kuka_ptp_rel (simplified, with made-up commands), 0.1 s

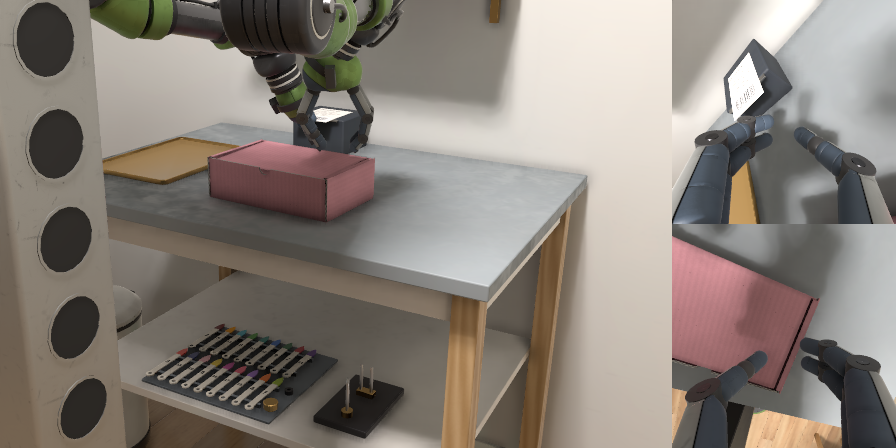R joints -9 -1 96 37 -96 75, 466 -99 874, 18 0 -98, 41 -91 8, 36, tips 0 -27 145, 12 26 146, -12 26 147. L joints -19 14 65 13 -55 50, 653 62 839, 76 16 -63, -40 -66 -64, 22, tips 0 20 144, 12 -19 146, -12 -19 146. Torso joints 742. Base. Camera -609 -677 1170, 83 45 -34, 48 -88 2

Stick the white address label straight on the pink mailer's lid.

R: PTP_REL {A1 2.24, A2 0.99, A3 -0.88, A4 1.03, A5 1.26, A6 4.25}
R: GRIP(35.7)
L: PTP_REL {A1 0.35, A2 -0.55, A3 -0.52, A4 -4.90, A5 2.71, A6 -3.75}
L: GRIP(26.0)
